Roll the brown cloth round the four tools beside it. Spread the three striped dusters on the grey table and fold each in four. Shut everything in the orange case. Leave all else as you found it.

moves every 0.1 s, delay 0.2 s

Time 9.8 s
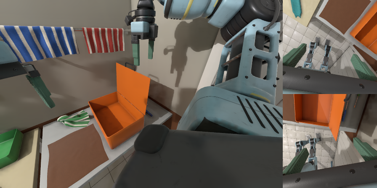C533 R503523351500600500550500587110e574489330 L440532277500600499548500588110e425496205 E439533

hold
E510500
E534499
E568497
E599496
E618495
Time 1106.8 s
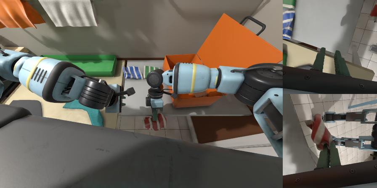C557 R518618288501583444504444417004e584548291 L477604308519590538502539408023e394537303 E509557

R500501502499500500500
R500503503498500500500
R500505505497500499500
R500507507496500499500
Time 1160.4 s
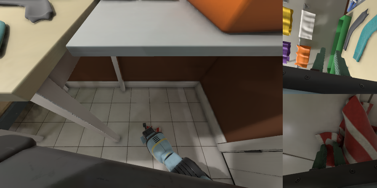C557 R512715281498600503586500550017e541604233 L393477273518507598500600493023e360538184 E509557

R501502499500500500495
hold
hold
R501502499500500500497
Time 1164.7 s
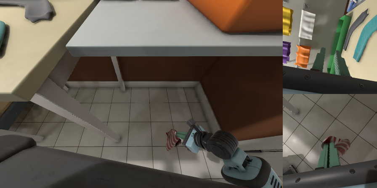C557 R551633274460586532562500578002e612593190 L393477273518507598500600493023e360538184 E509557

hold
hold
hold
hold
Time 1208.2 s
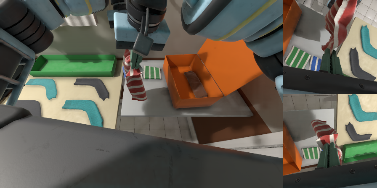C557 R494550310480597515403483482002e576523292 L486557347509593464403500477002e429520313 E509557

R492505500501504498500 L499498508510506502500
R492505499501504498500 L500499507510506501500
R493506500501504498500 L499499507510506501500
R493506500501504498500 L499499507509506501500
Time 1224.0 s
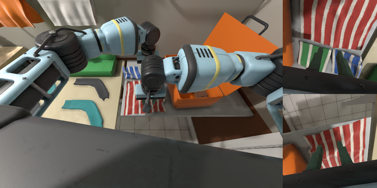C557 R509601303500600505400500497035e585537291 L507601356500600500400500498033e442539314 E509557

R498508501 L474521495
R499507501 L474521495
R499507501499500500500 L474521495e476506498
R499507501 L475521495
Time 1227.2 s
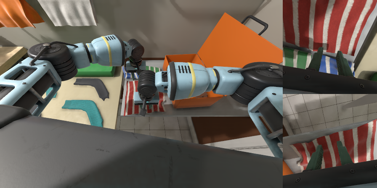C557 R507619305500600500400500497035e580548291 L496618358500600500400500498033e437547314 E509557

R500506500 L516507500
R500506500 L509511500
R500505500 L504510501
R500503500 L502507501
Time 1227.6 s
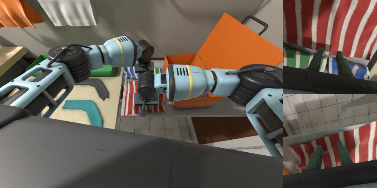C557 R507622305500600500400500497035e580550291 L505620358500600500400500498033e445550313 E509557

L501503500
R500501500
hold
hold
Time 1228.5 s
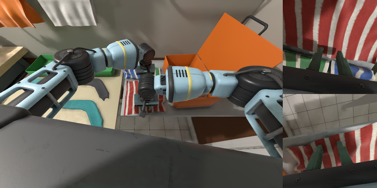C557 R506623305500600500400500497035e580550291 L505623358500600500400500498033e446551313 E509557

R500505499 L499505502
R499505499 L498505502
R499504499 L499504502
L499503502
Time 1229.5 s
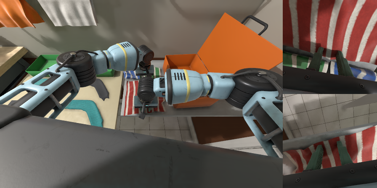C557 R506626304500600500400500498035e579552291 L505626360500600500400500498033e447553312 E509557

R500503500 L500504500
R500503500500500500497 L500503500
L500504500
R501503500499500500496 L500504500499500500495
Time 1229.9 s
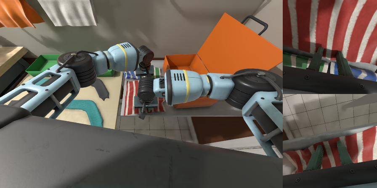C557 R506627304500600500400500498034e579553291 L505627360500600500400500498033e447553312 E509557

hold
R501503500500500499500
hold
R501503500500500499495 L499503500500500500495
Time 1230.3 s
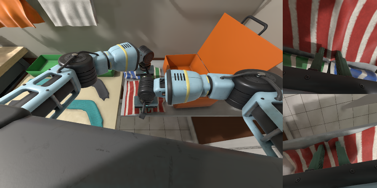C557 R506627304499600500400499498028e579553291 L505627360500600500400500498028e448553312 E509557

hold
hold
hold
R501503500500500500494 L500504500500500500495
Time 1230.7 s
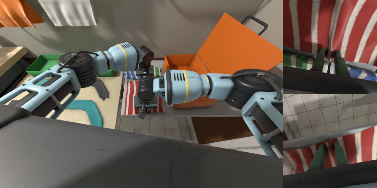C557 R506627304500600500400500498024e579553291 L505627360500600500400500498023e448553312 E509557

hold
L500503500
hold
R501502500500500499496 L500503500499500500495
hold
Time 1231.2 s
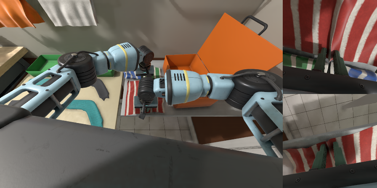C557 R506627304499600500400499498018e579553291 L505627360500600500400500498018e448553312 E509557

R501503501 L499504500
hold
R501503500500500500495 L499503500500500500496
hold
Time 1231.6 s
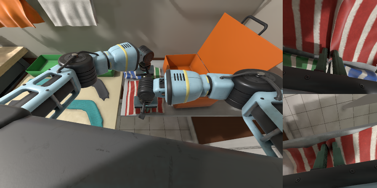C557 R506627304500600500400500498014e579553291 L505627360500600500400500498014e448553312 E509557

L500504500
hold
R501502500500500499497 L500503500500500500497
R501503500
R501503501500500500504 L500504499499500500503
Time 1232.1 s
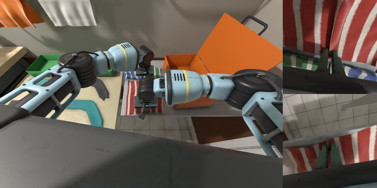C557 R506627304500600500400500498004e579553291 L505627360500600500400500498005e448553312 E509557

hold
R500503500500500500495 L500503500500500500495
hold
L499504500
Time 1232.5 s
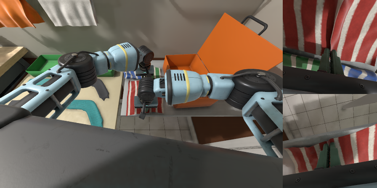C557 R506627304500600500400500498004e579553291 L505627360500600500400500498005e448553312 E509557

hold
hold
L500503500
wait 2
R501500500 L500501499
R502497500 L500498499
R502493500 L501493499
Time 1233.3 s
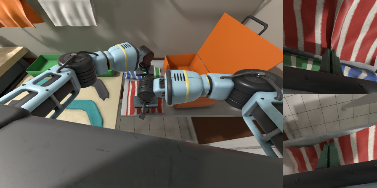C557 R506627304500600500400500498003e579553291 L505627360500600500400500498002e447553312 E509557

R502488500 L502488499501500500500
R503485499501499500500 L503485499
R503485499 L503484499501500501500
R504484500 L505484499501499501500
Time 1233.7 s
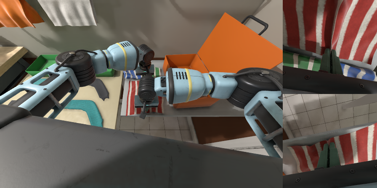C557 R507623304500600500400500498003e581550291 L505624359500600501400500498002e446551313 E509557

R506483500501500500500 L507483499502500500500
R508481500 L508481499502500500500
R509481499 L509481499502500500500
R510480500501500499500 L511480499502500500500
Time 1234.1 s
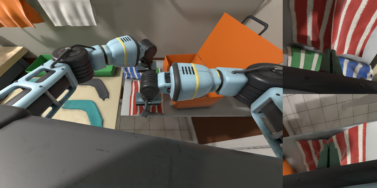C557 R509616304500600502400500497003e584546290 L508616359500600504400500498002e446547313 E509557

R511480500 L511480500502500500500
R511480500501500500500 L510480500502500500500
R510480500 L510481500502500500500
R511482500 L512482499502500500500e509487500
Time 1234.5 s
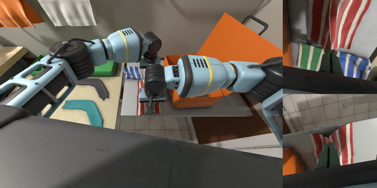C557 R514607304500600504400500498003e589541289 L512607359500600507400500498002e449543313 E509557

R512483500e512486496 L513483499502500500500
R514484500 L513483500
R514485500 L514485500501500500500
R515487500 L515487499
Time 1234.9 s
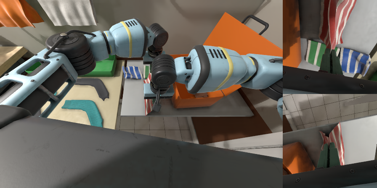C557 R519599303500600504400500498003e594535287 L517599359500600510400500498002e453538313 E509557

R515487500500500499500 L515488500501500500500
R514490500500500498500 L514490500501500498500
R514494500500500496500 L514494500501500497500
R513498500500500495500 L513498500501500495500
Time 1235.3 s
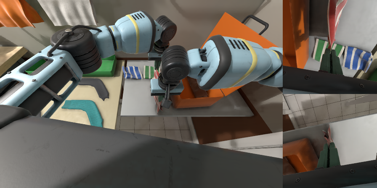C557 R525593304501600504400501498003e599532285 L523593359500599511400500498002e459535311 E509557

R512501500500500494500 L511501500500500494500
R508502500500500495500 L507502501500500495500
R505501501500500496500 L506502501500500497500
L503501500500500498500
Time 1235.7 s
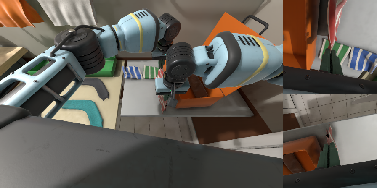C557 R530592303508600504400508497003e600531284 L529593359507599511400507498002e460536311 E509557

R501501500
hold
hold
hold
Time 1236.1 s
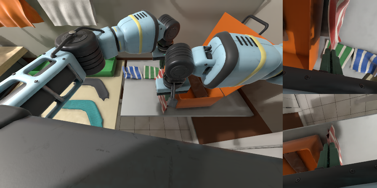C557 R531593304510599504401510497003e600531284 L530593359510599511401510498002e460537311 E509557

hold
hold
hold
hold
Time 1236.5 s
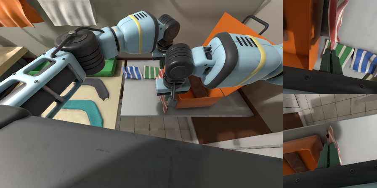C557 R531593304510599504401510497003e600531284 L530593359510599511401510498002e460537311 E509557

hold
hold
hold
R502501500501500499500 L502501500
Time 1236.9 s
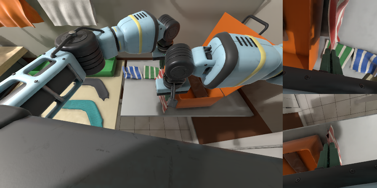C557 R531593304510599504401510497003e600531284 L530593359510599511401510498002e460537311 E509557

R504502500 L505502500501500498500
R507504499501500497500 L508504500501500497500
R509505499500500496500 L509505500501500496500
R508505500500500495500 L508506499501500495500
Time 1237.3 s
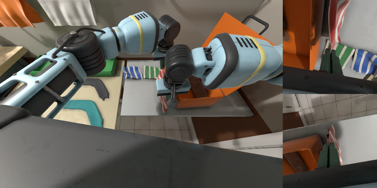C557 R532593304511599505401512498003e600531284 L531594359511599512401512498002e460538311 E509557

R506506500501500495500 L506506500501500494500
R503508500501500494500 L503507501501500494500
R500508500500500493500 L500508500500500494500
R497507500500500493500 L498508500500500493500
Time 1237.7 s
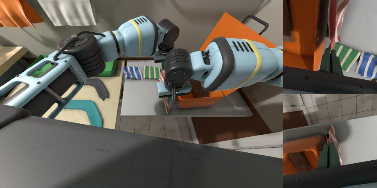C557 R536596303519598506402519498003e599531285 L534596359519597513402519498002e458540312 E509557

R495507500500500494500 L496506501500500493500
R491506499500500495500 L491506500500500495500e480503503
R488505499500500496500 L488505500500500496500
R486504499500500496500 L487504500500500495500
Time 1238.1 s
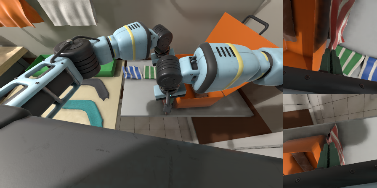C557 R534599303528596506404528498003e592532288 L533599359528595514404528498002e450543313 E509557

R485504500500500496500 L486504500500500495500
R485504500501500496500 L485504500500500496500
R485504499501500496500 L484504499500500496500
R484504499500500496500e475500506 L484505499500500496500
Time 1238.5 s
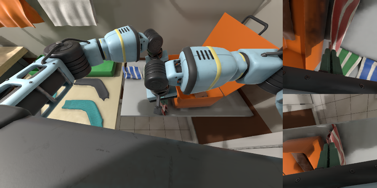C557 R528601303534594506406534498003e583533291 L527601359534593514406534498002e441546314 E509557

R483504499500500496500 L484504500500500496500
R483505500500500496500 L483505500500500496500
R484504500500500496500e475496503 L484504501500500496500
R487503499e478492502 L488504500500500497500
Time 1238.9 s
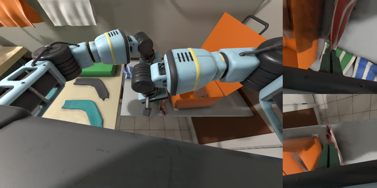C557 R521603303540592507408540498003e572534294 L520603358539591514408540498002e430548313 E509557

R491502499500500498500e484492501 L492502500500500498500
Re493496500
L499500500
hold
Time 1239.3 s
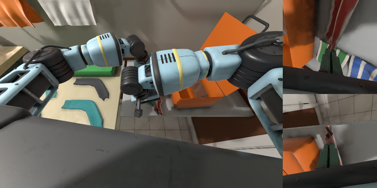C557 R517604303543590506410544498003e565531294 L515604358543589514410543498002e426550313 E509557

hold
hold
hold
hold
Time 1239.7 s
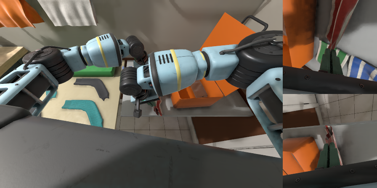C557 R517605303543590506410543498003e565531294 L515605358543589514410543498002e426550313 E509557

R497502500 L497502500500500498500
R494505500 L493504500500500497500
R490509500 L489508500500500495500
R488511500 L487509501500500493500
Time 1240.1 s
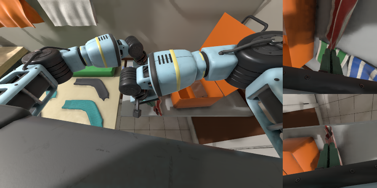C557 R515606303543590506410543498003e564532294 L514606358544589514411545498002e423551312 E509557

R487512500 L485511500500500492500
R487511500 L485510500500500492500e478508493
R487511500 L485510500500500492500e479509492
R488511499 L486510500500501493500
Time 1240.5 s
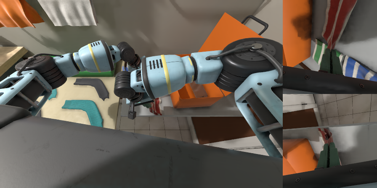C557 R510610303543590506410544498003e558536294 L508610358554583514416554498002e414556309 E509557

R489511499500500499500 L488511500500500493500
R489511500 L489512500500500493500
R489510500500500499500 L489511500500500493500
R489510499500500498500 L488512501501500493500
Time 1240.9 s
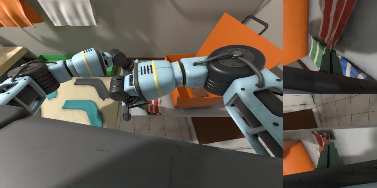C557 R505615303544589506410544498003e552539294 L503614358562577514422563498002e407561305 E509557

R489510499 L489512500501500493500
R490510500 L489511500500500493500
R492508500501500499500 L491508500500500494500
R493506499 L492507500500500496500
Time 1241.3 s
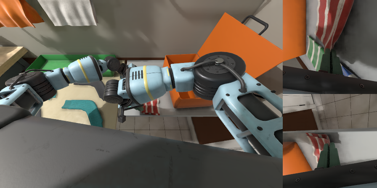C557 R501619303546589506411546498003e546543293 L498619358570570514429571499002e402567301 E509557

R494505500 L494506500500500496500
R495505500 L494506500500500496500
R496503500e498510499 L495505499
R497502499499500500510e501511499 L496502500500500498510
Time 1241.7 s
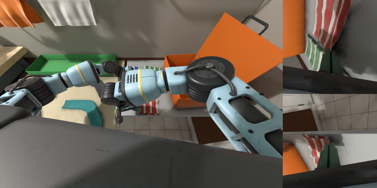C557 R498622303547588507412547499003e543545292 L495622358574566514434575499002e400570298 E509557

R499501500499500500506e501507499 L498500500500500499506
R500500500500500500507 L499499500500500500504
R500500500 L500499500
R500499500500500500507 L500499500
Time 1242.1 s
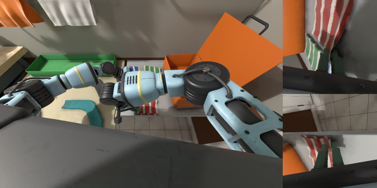C557 R497622303547588506412547498007e543548292 L493622358575565515435576499010e399571297 E509557

R499499500 L499498500
R497499500500500501500 L498498500
R495499500500500503500 L495498500
R493499500500500504500 L493498499500500500503
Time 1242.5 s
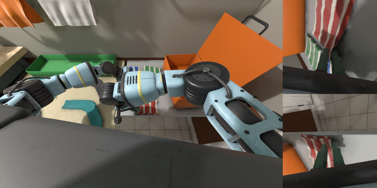C557 R496622303546589506411546498014e543548292 L493622358575565515435576499010e399570297 E509557

R492499500500500504500 L491498499
R491499500500500505500 L491497500500500502500
R491498500500500507500 L491496500500500505500
R492496500500500508503 L492494500500500508503e497483506
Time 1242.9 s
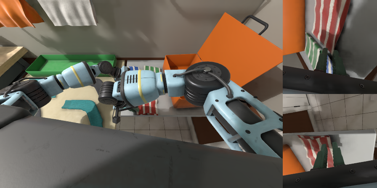C557 R493622303540591506409540498014e543548292 L489621358574566515434575499013e396569296 E509557

R494493500500500508500 L494493500500500511500
R496490500500500508506 L495491500500500512505
R498488500500500507500 L497491500499500511500
R501487501500500506500 L498489500499500511503
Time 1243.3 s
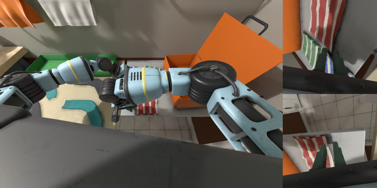C557 R490619302529596506404529498022e548547293 L487618358564576515423564499021e396562299 E509557

R503486501500500506500 L497487498500500512500
R505485502500500507500 L495483497500500512500
R507483503499500509500 L493478495499501512500
R509482504499500510503 L491474494498501511505
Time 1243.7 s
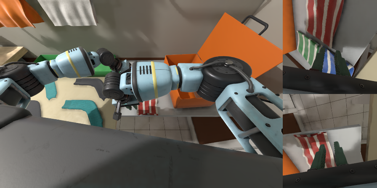C557 R491612303519598506402520498022e555544294 L485612357550586514414550498024e398555303 E509557

R511481505500500510500e532491500 L491473492498501511500
R510481504500500509500e529491499 L490474492498500511500
R508485503500500507500e522494499 L492479494498500509500
R506490502499500505500 L495485496499501507500
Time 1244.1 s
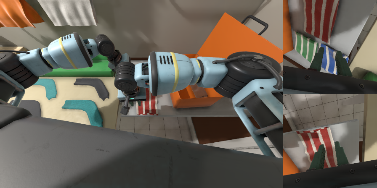C557 R495604305505600506400505498025e568541294 L481601354535593512407535498029e398547305 E509557

R503495502499500503500 L497492498
L499496500500500501500
R500500500
hold
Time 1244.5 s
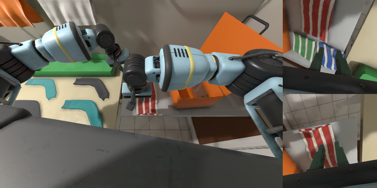C557 R497601305500600505400500498025e572540293 L479596353529595511404529498029e399543305 E509557

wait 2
B495499500
B484497500
B471495500
R500498496501500500500 B465494500
